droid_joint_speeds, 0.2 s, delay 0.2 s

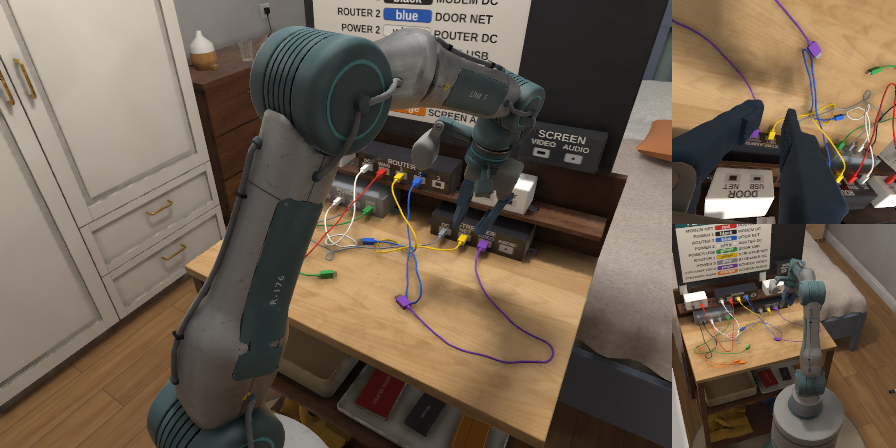R joints 24 23 89 13 68 -22, 560 -183 168, 9 19 -98, 12 97 20, 27. Torso joints 22. Base. Camera -169 -275 645, 74 37 -56, 41 -91 -5

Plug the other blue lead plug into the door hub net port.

[-0.31, 0.15, -0.18, -0.04, 0.21, -0.75, 0.70, 0.000, 0.000, 0.000, 0.00]
